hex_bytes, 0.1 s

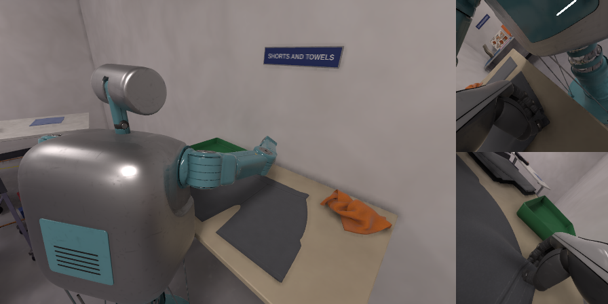R 133 604 1042, 0 100 1, -70 -1 71, 11, tips 16 37 122, 20 62 124, 4 65 124. L -240 603 819, 1 100 0, -69 1 72, 16, tips 16 -33 123, 21 -62 124, 4 -65 124. Base. Camera 1438, 1 42 91, 100 -2 0

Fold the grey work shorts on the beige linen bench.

800800800800800800D288008008007FC80E80B800800800800800800800800800CA48008008007FC7ED80D8007F2803800800800
